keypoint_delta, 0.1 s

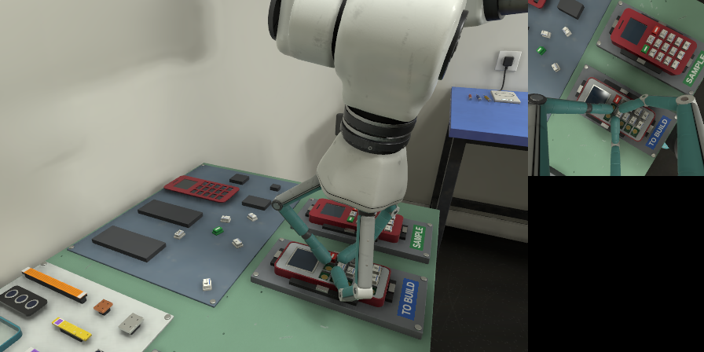R 82 301 343, -7 97 21, 88 16 -44, 12, tips 0 -12 167, 11 6 167, -12 6 167. Base. Camera 1105, 0 43 90, 100 1 0

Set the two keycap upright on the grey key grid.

R500500501496500499504501495t500498500i501502500m500502500
